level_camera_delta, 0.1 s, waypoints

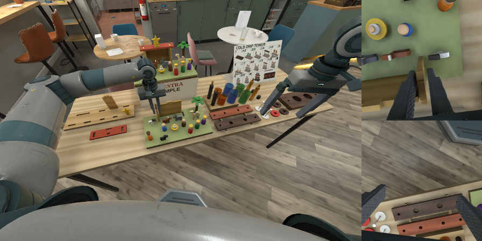R 396 360 309, 0 100 0, -99 0 11, 128. L -142 531 472, 0 100 0, -97 0 -26, 21. Base. Camera 640, 0 80 60, 100 0 0

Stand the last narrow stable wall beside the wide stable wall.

R500500500500500500500 L490430500501499500500 B500500500
